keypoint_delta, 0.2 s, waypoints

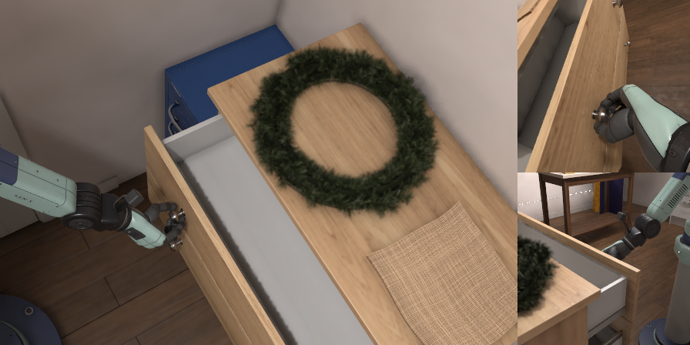R -14 1209 477, 55 52 65, 49 43 -76, 17, tips 17 29 124, 23 61 125, 4 60 126, -12 56 122, -27 88 110. Camera 2036, 13 89 44, 99 -14 0

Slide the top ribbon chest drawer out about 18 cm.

R500499496499498502502502495t500497500i500503500m501504500r500504500l500503499
